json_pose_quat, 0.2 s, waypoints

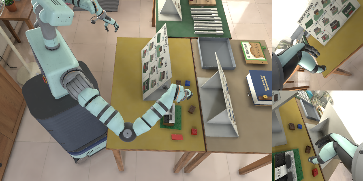R 522 -480 963, -1 0 -100, 100 -1 -1, 45, tips 12 10 105, 18 68 106, 3 68 105. L 447 201 959, 0 0 -100, -82 57 0, 39, tips 12 -13 104, 18 -65 105, 3 -65 105. Base. Camera -3 -830 2014, 27 44 -86, 85 -53 0
{"right": {"position": [0.522, -0.480, 0.963], "rotation": [0.003, -0.709, -0.705, 0.002], "gripper": 0.045, "thumb": [0.012, 0.010, 0.105], "index": [0.018, 0.068, 0.106], "middle": [0.003, 0.068, 0.105]}, "left": {"position": [0.447, 0.201, 0.959], "rotation": [0.000, 0.461, -0.887, 0.001], "gripper": 0.039, "thumb": [0.012, -0.013, 0.104], "index": [0.018, -0.065, 0.105], "middle": [0.003, -0.065, 0.105]}, "base": [0.000, 0.000, 0.000]}

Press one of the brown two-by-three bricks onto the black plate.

{"right": {"position": [0.568, -0.496, 0.992], "rotation": [0.000, -0.882, -0.471, -0.001], "middle": [0.003, 0.067, 0.105]}, "left": {"position": [0.447, 0.202, 0.959], "rotation": [0.001, 0.461, -0.887, 0.001], "thumb": [0.013, -0.013, 0.104], "middle": [0.003, -0.066, 0.105]}, "base": [0.001, 0.000, 0.000]}
